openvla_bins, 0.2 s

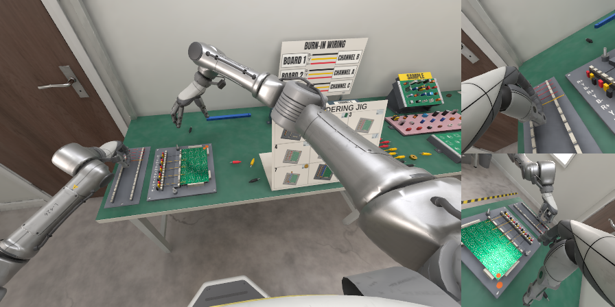R -151 -135 716, 0 67 74, -92 30 -27, 104, tips 9 -10 133, 25 112 135, 7 113 135, -11 113 131. L -417 31 731, 10 52 85, 18 83 -53, 0, tips 19 -46 122, 20 -56 122, 7 -47 73, -11 -44 64. Base. Camera 596, 0 -66 -75

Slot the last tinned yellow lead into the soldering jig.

129 128 128 128 128 128 255 128 128 128 128 128 128 128 128 128 128 128 128 163 119 132 114 129 127 0 128 128 128 128 128 128 128 129 129 128 127 129 128 128 128
